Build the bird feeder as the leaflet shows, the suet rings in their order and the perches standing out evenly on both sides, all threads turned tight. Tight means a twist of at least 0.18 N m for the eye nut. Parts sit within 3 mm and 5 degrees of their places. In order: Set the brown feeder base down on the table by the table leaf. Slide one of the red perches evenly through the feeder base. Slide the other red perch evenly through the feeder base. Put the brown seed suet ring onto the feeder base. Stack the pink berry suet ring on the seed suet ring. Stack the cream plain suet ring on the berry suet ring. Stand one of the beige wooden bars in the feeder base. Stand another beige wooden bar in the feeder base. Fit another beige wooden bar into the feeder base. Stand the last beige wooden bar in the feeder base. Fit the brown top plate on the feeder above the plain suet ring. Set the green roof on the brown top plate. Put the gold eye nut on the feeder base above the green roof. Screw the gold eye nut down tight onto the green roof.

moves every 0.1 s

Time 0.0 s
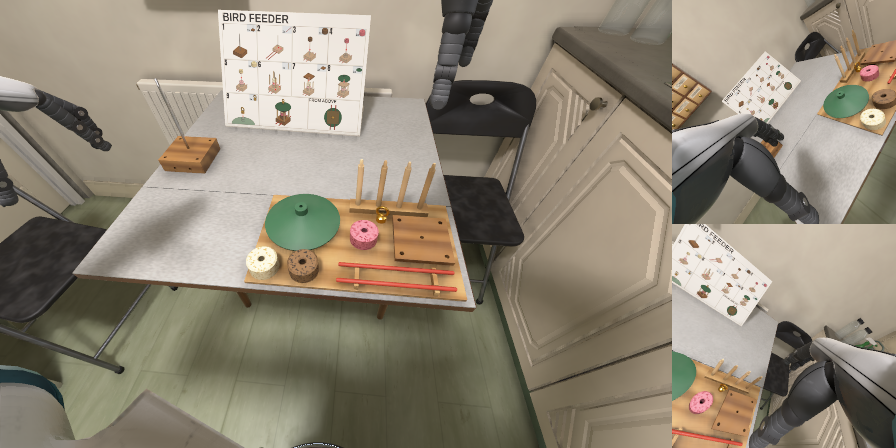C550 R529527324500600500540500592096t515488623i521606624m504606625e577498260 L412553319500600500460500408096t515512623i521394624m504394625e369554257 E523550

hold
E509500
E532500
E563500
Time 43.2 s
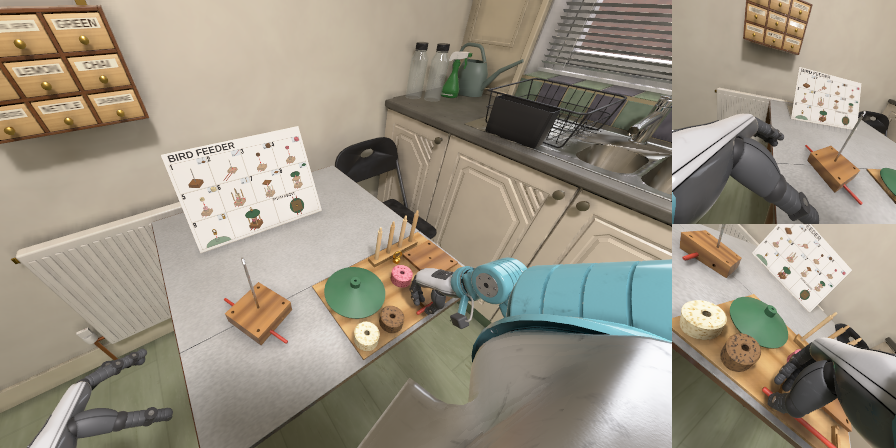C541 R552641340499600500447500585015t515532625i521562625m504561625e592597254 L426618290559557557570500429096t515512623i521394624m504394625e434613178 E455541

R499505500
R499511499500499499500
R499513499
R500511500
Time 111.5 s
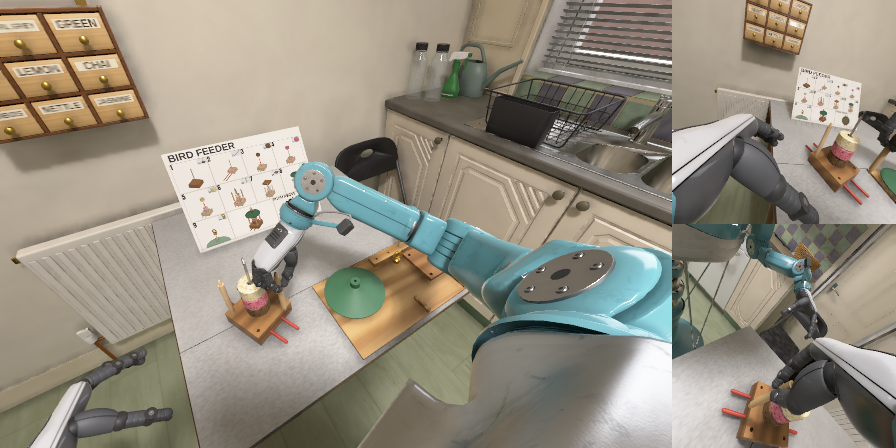C541 R469612332497600501423498436001t516538624i521552625m504556625e551585329 L426618290559557557570500429096t515512623i521394624m504394625e434613178 E455541

R464509482500493501500
R473509487500495501500m500493497
R485511494500497501500
R494511498
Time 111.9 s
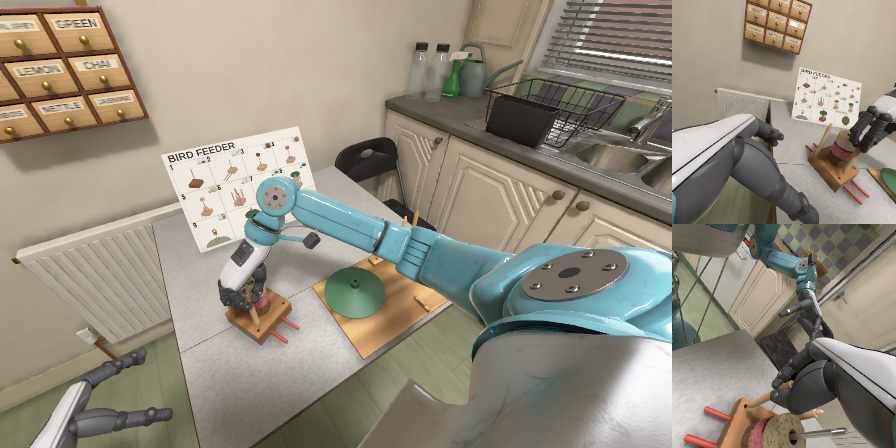C541 R457616327496600500429497430001t516538624i521552625m504555625e540587328 L426618290559557557570500429096t515512623i521394624m504394625e434613178 E455541

R499508500
hold
hold
R500500500
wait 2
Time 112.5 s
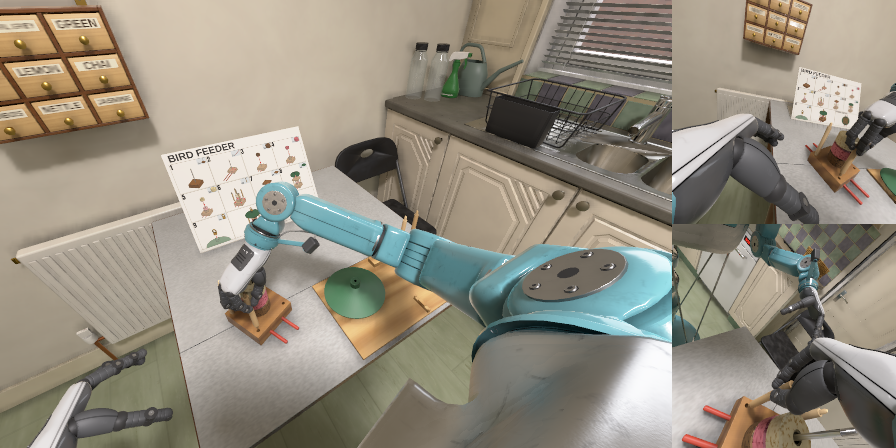C541 R457618327496600500429497430001t516538624i521552625m504555625e540588327 L426618290559557557570500429096t515512623i521394624m504394625e434613178 E455541

hold
R501502499499499500500
R502504499498499501500
R501506500
R501508500
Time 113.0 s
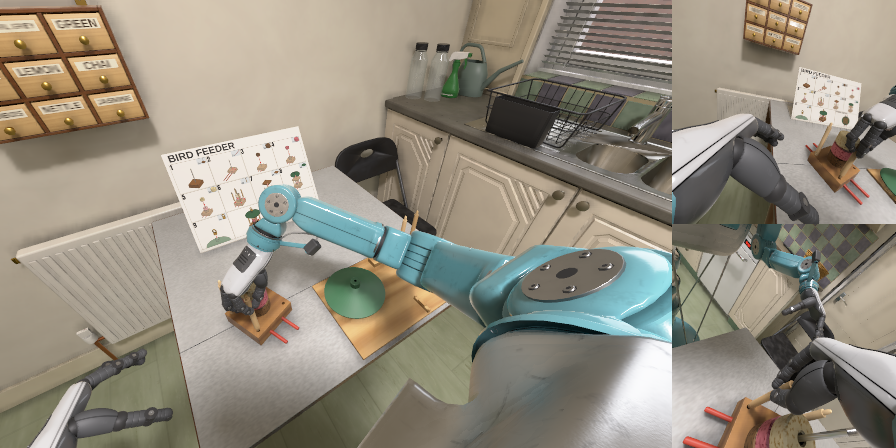C541 R457620327495600498429495430001t516538624i521552625m504555625e540589327 L426618290559557557570500429096t515512623i521394624m504394625e434613178 E455541

R500508500
R500508500
R500506500
Ri499495498m501492496
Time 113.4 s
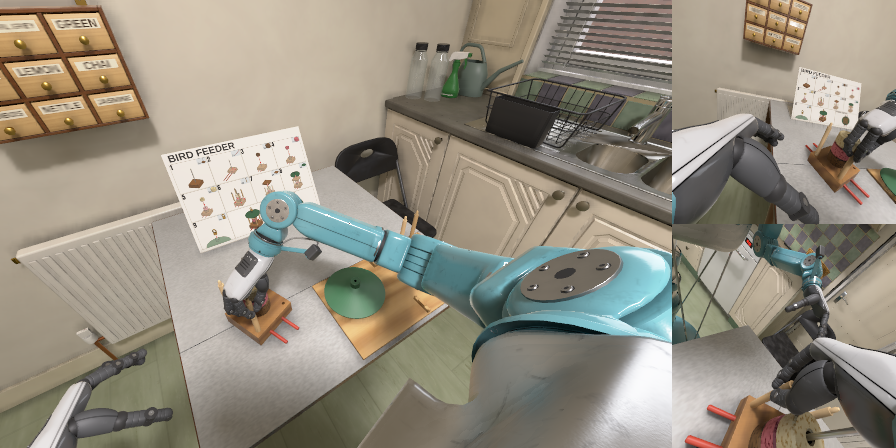C541 R458623326495600498429495430001t516538624i521552625m504555625e541590326 L426618290559557557570500429096t515512623i521394624m504394625e434613178 E455541

hold
hold
hold
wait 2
Rt500505498i500497499m501496498
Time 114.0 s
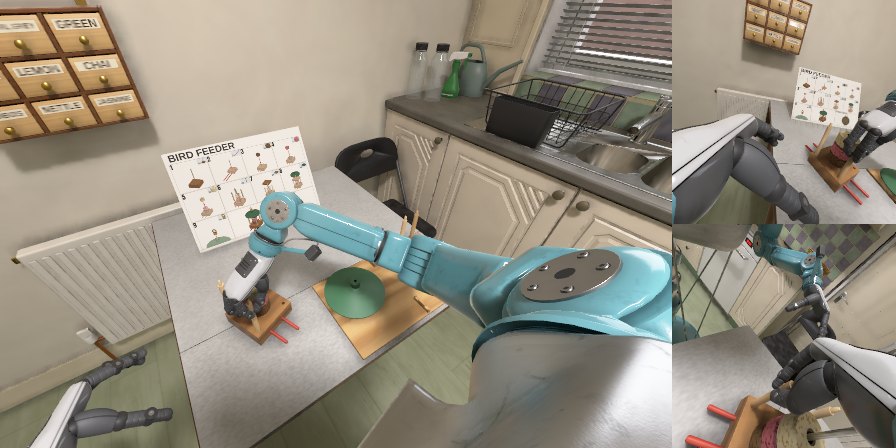C541 R457623326495600498429495430001t516538624i521552625m504555625e541590326 L426618290559557557570500429096t515512623i521394624m504394625e434613178 E455541

Rt500501500i500499500m500499500
Rt500499500i500501500m500501500
Rt500499500i500502500m500502500
Rt500498500i500503500m500502500
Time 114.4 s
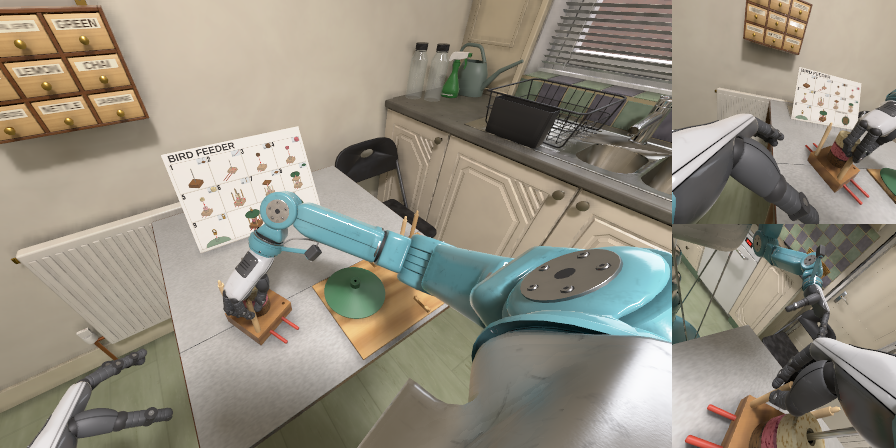C541 R457623326495600498429495430005t515536624i521554625m504558626e541590326 L426618290559557557570500429096t515512623i521394624m504394625e434613178 E455541

Rt500498500i500503500m500502500
Rt500493500i500509500m500508499
Rm500507499
Rt500496500i500507500m500504499
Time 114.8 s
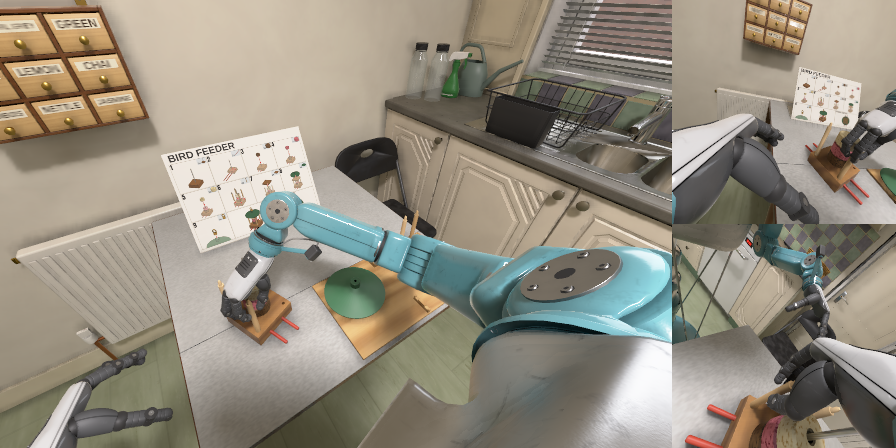C541 R457623326495600498429495430019t515529624i521562625m504564625e541590326 L426618290559557557570500429096t515512623i521394624m504394625e434613178 E455541

Rm500501500
R500495500
R501484500
R501476501t500499500i500501500m500501500
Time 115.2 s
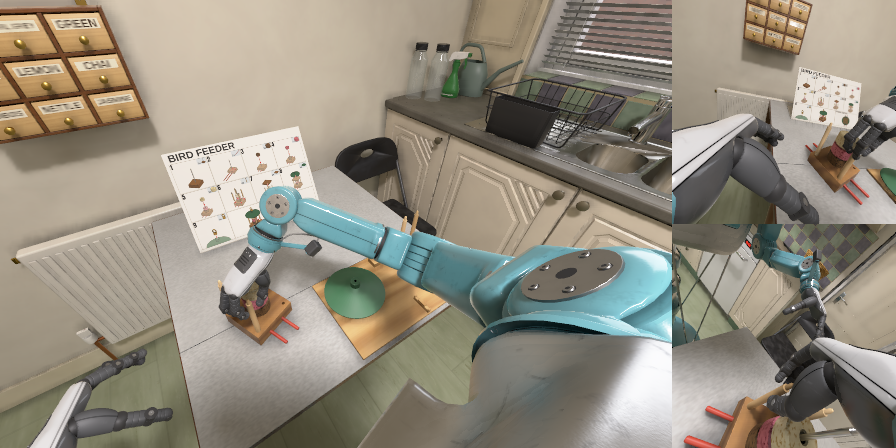C541 R458619327495600499429495430021t515529624i521564625m504565625e541589326 L426618290559557557570500429096t515512623i521394624m504394625e434613178 E455541

R501473501
R505475503500502500500
R513479509500504499500
R523482516500506499500
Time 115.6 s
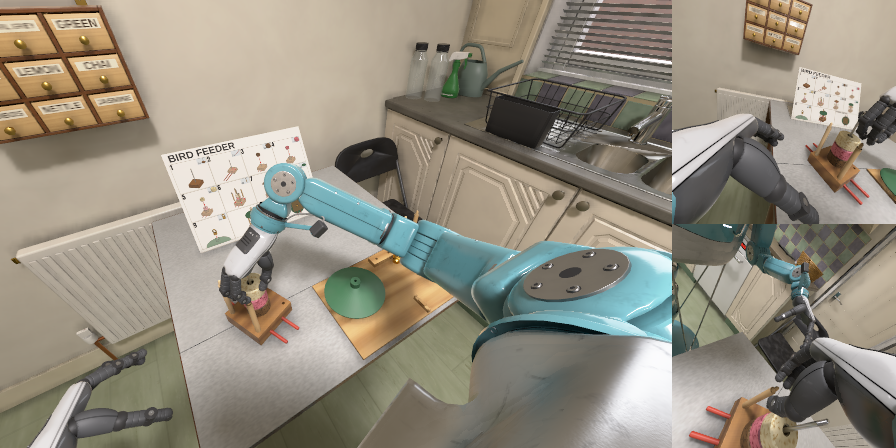C541 R462609329495600499426496433022t515528624i521565625m504566625e542585329 L426618290559557557570500429096t515512623i521394624m504394625e434613178 E455541

R532484523500507499500
R539487527500508500500
R542488530499508500500
R542490531499508499500
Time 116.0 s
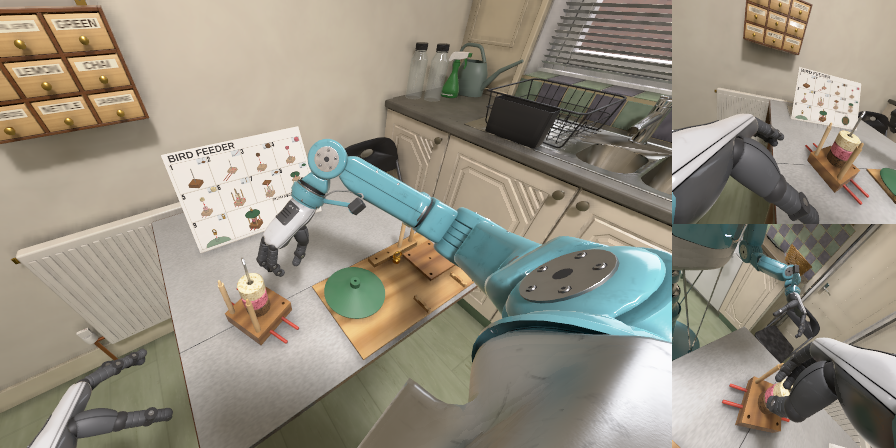C541 R478603341495600499419495442022t515528624i521565625m504566625e557580331 L426618290559557557570500429096t515512623i521394624m504394625e433613178 E455541

R542492531500508499500
R543493530500509499500
R543495530500509499500
R543500531500510499500
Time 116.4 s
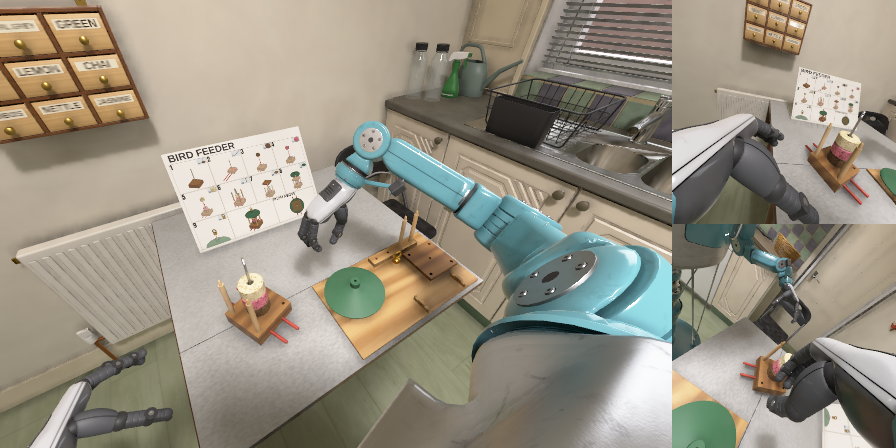C541 R497601354496600500412496453022t515528624i521565625m504566625e572574330 L426618290559557557570500429096t515512623i521394624m504394625e433613178 E455541

R542507531500511498500
R541511531500511498500
R541511532500511499500
R541510532500511499500
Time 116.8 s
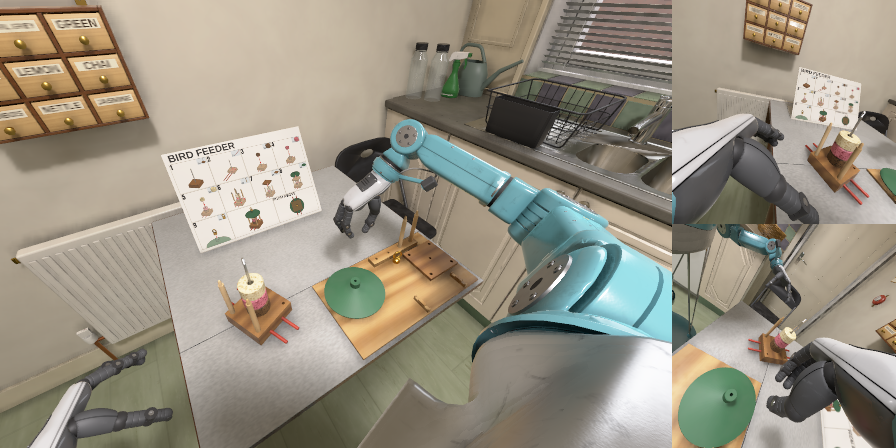C541 R515605367497600499405497468022t515528624i521565625m504566625e583568326 L426618290559557557570500429096t515512623i521394624m504394625e434613178 E455541

R540508533501511499500
R540507533501511498500
R541506533500511498500
R541506533500511499500
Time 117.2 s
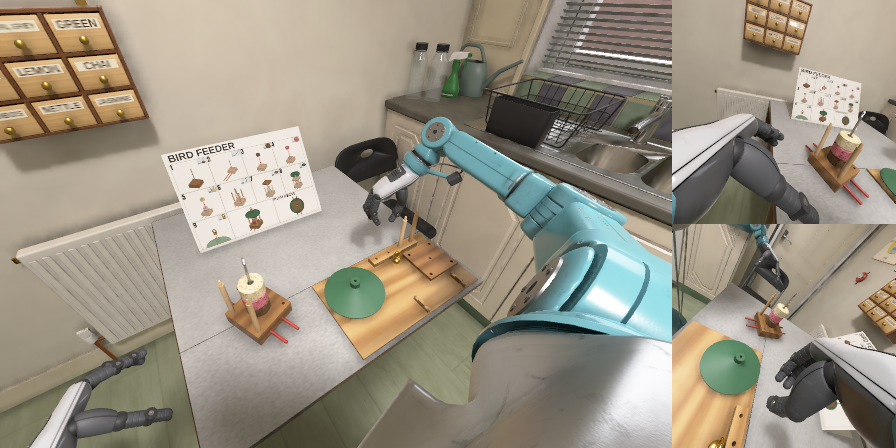C541 R533607381498600500401498484022t515528624i521565625m504566625e586565325 L426618290559557557570500429096t515512623i521394624m504394625e434613178 E455541

R540506533501511499500
R536507530501510498500
R530507525500509498500
R520508518500506499500
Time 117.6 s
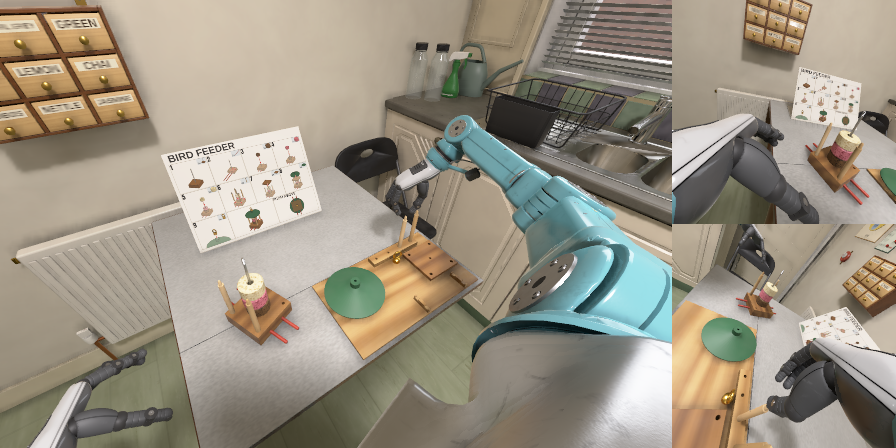C541 R548610393499600500400499499022t515528624i521565625m504566625e584564327 L426618290559557557570500429096t515512623i521394624m504394625e434613178 E455541

R510509509500504499500
R504508504
R501505501
hold
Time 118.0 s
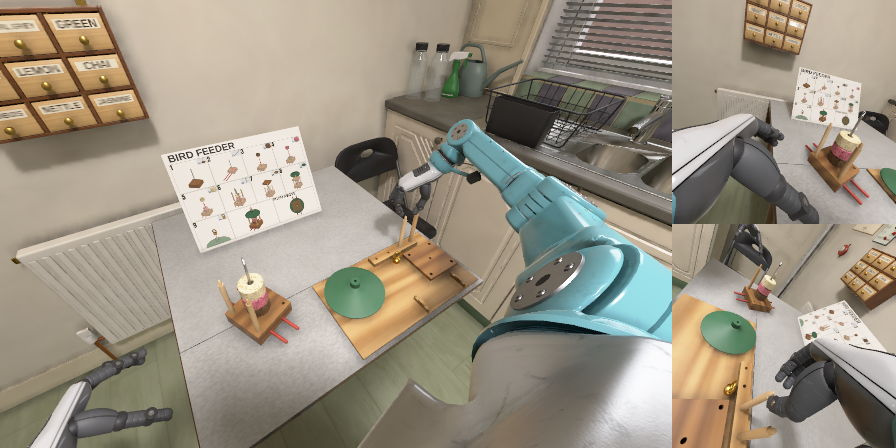C541 R550613395500600500400500501022t515528624i521565625m504566625e582565328 L426618290559557557570500429096t515512623i521394624m504394625e434613178 E455541

hold
R500500500
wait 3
R499510500
R499520501
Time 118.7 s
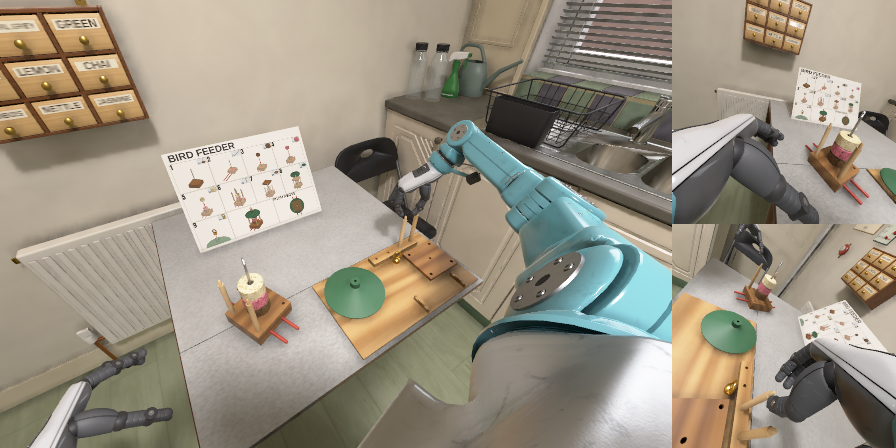C541 R549615395500600500400500501022t515528624i521565625m504566625e581565328 L426618290559557557570500429096t515512623i521394624m504394625e434613178 E455541

R499523501
R500520501t500502500i500498500m500498500
R500519500t500501500i499500500m501500500
R500517500t500505499i500497499m501499499
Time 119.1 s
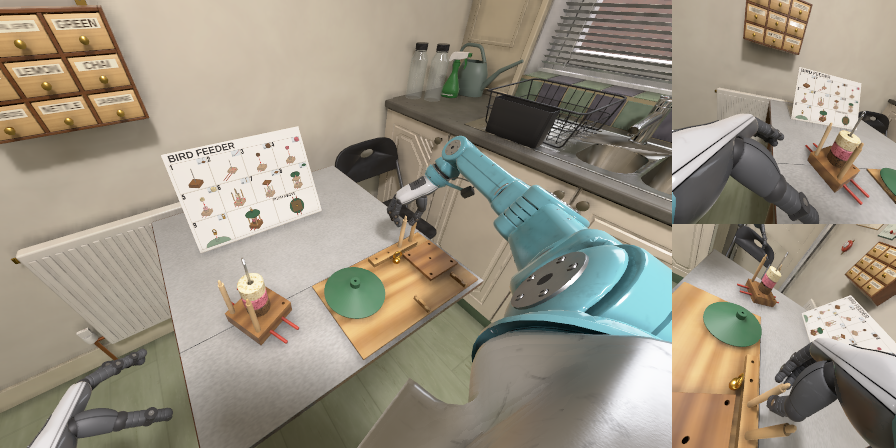C541 R549624395500600500400500501020t515529624i521564625m504565625e578569329 L426618290559557557570500429096t515512623i521394624m504394625e434613178 E455541

R500511500t500503500i500497500m500497500
R500504500t500502500i500499500m500499500
Rt500506499i500497500m500498500
Rt500498500i500501500m500501500
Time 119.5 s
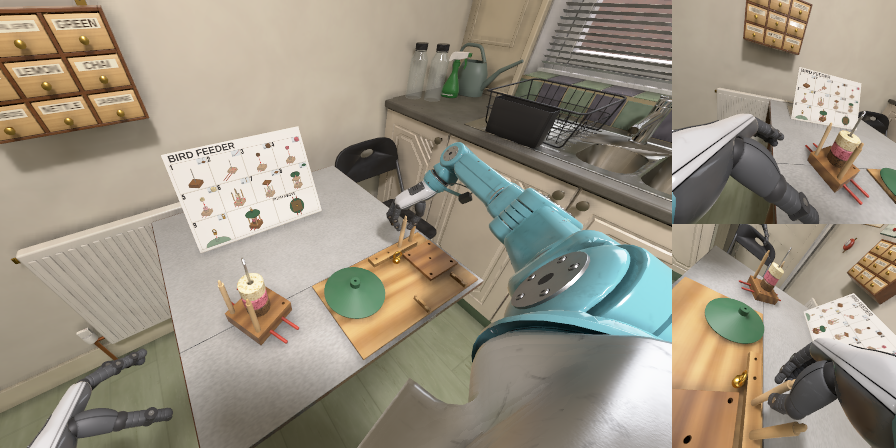C541 R549627395500600500400500501015t516533624i521562625m504563625e577570329 L426618290559557557570500429096t515512623i521394624m504394625e434613178 E455541

Rt500502500i500498500m500499500
Rt500498501i500500501
Rt500502501i500497501m500496501
Rt500503500i500496500
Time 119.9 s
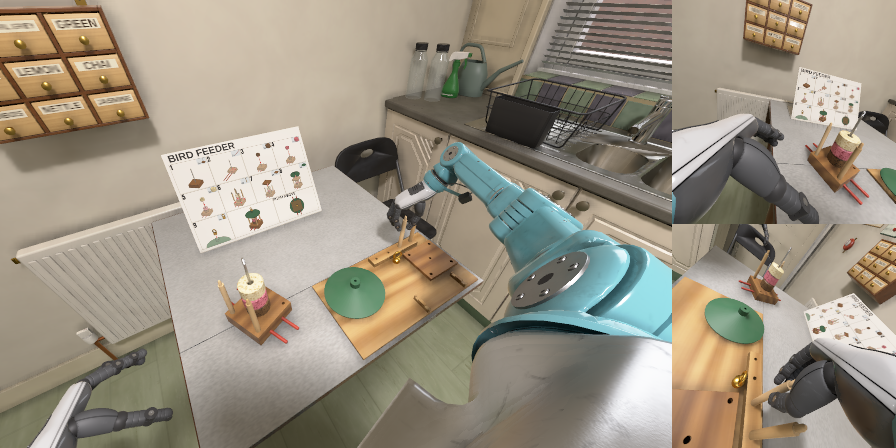C541 R549627395500600500400500501012t515534624i521560626m504561625e577570329 L426618290559557557570500429096t515512623i521394624m504394625e434613178 E455541

Rt500504500i500494499m500495500
Rt500504500i500494500m500494500
Ri500495500m500494500
Rt499500500i500499500m500499500
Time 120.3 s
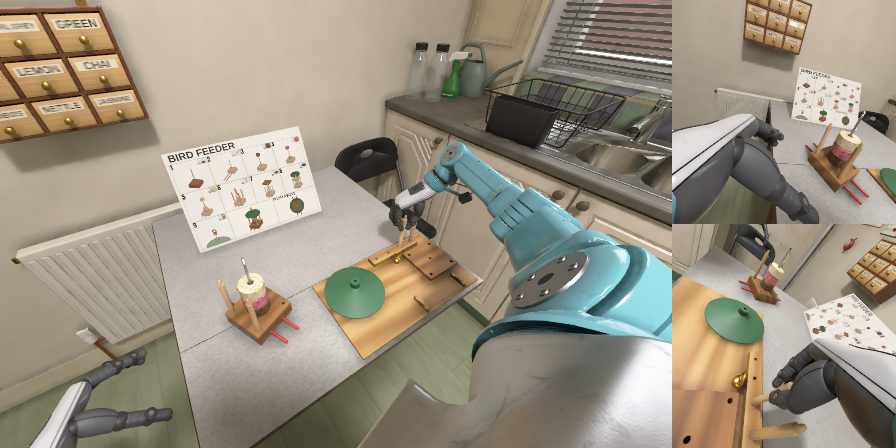C541 R549626395500600500400500501005t515536625i521554626m504556626e577570329 L426618290559557557570500429096t515512623i521394624m504394625e434613178 E455541

Rt500506498i500498498m500499498
Rt501511496i500496498m500498498
Rt501514495i499493497m500496497
R500497500t501511496
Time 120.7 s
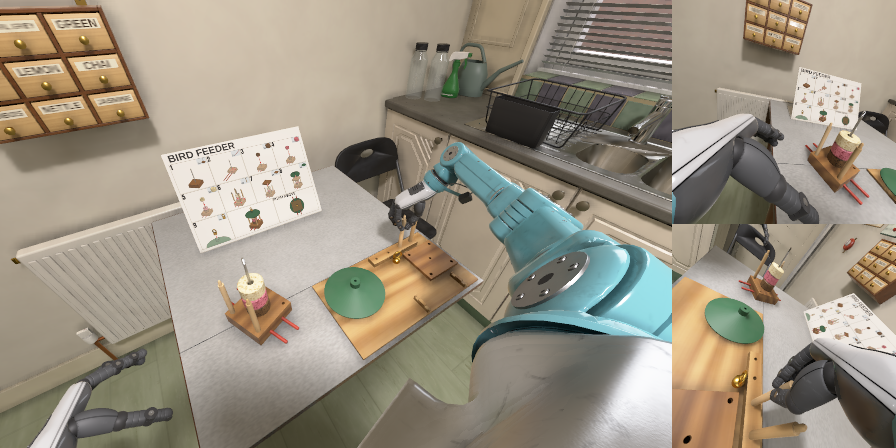C541 R549626395500600500400500501002t516539623i521553625m504557625e577570329 L426618290559557557570500429096t515512623i521394624m504394625e434613178 E455541

R500492500t500508497i499495498m501495498
R500489500t500506498i500497499
R500488500
R500490500m500495498
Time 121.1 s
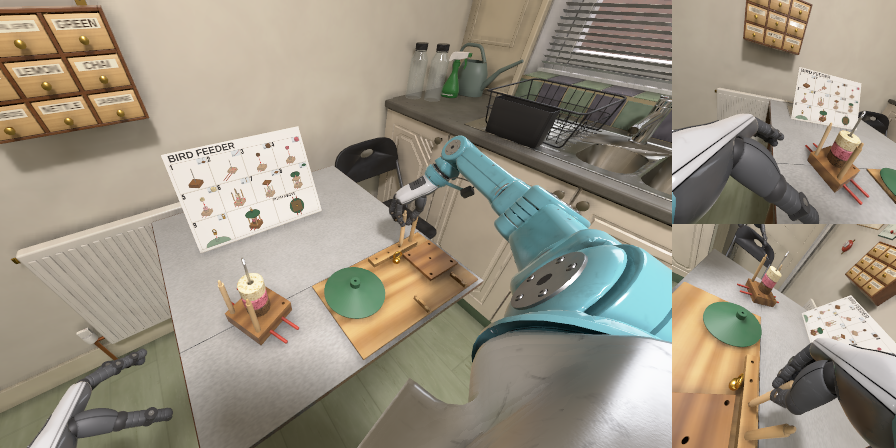C541 R549622395500600500400500501002t516538623i521553625m504557625e579569328 L426618290559557557570500429096t515512623i521394624m504394625e434613178 E455541

R500495500
R500498500
hold
hold
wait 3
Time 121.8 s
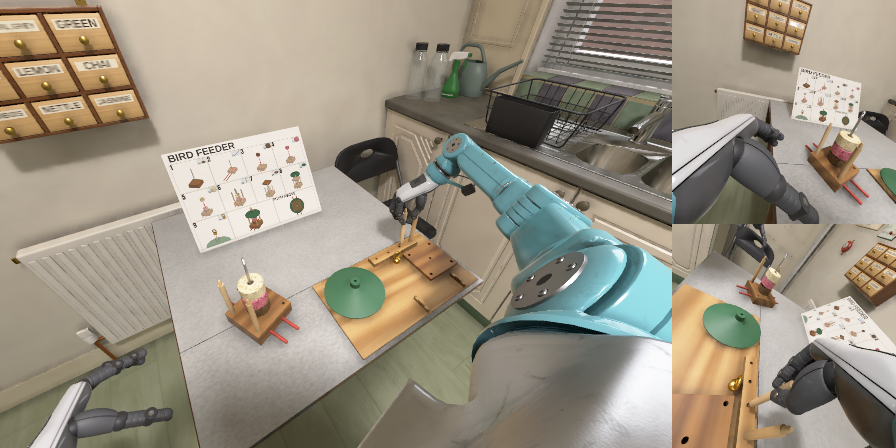C541 R549621395500600500400500501002t516538623i521553625m504557625e579568328 L426618290559557557570500429096t515512623i521394624m504394625e434613178 E455541

R497496499
R493492497501499500500
R484491492501498500500e509497496
R473492488500497500500
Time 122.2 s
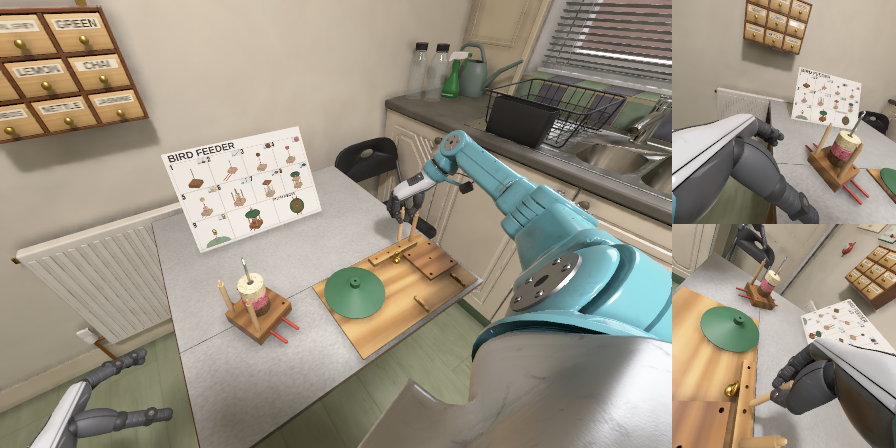C541 R546618393500600501400500499002t516538623i521553625m504557625e581567327 L426618290559557557570500429096t515512623i521394624m504394625e434613178 E455541

R462493484500497501500
R454493481500497501500
R452493479500497501500
R451494479500496501500t500508497i499496498m501494497
